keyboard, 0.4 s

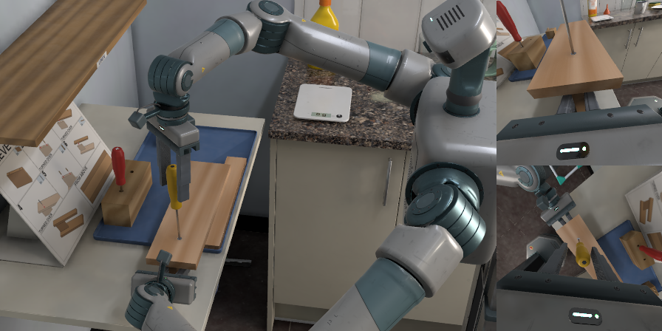R -158 886 1218, -3 100 -1, -59 -1 80, 60. L -156 1106 1215, 16 41 90, 99 0 -17, 18. Base. Camera 1136, 0 56 83, 100 0 0

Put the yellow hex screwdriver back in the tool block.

R> a4 r2 w2 k9 j10 L> x18
